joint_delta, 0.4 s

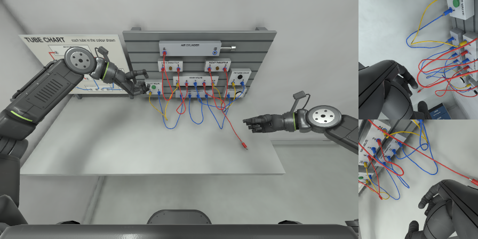R joints 0 84 -15 116 126 -42 72, 431 -239 218, -1 99 -11, 58 -8 -81, 14, tips 14 21 91, 14 58 92, 5 37 62, -8 34 56, -18 33 50. L joints 61 51 -48 103 104 -67 148, 538 103 316, 25 -97 -3, 5 -1 100, 14, tips 14 -21 90, 14 -58 92, 6 -36 63, -8 -34 55, -18 -33 50. Torso joints 708. Base. Head 0 52. Camera 129 -1 612, 62 0 -78, 0 -100 0

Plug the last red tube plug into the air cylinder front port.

R502498499499497498502501t500499501i500500500m500500500r500500500l500500500 L470553508594556501472501t500500500i500499500m500500499l499500500 B500500500 E500499
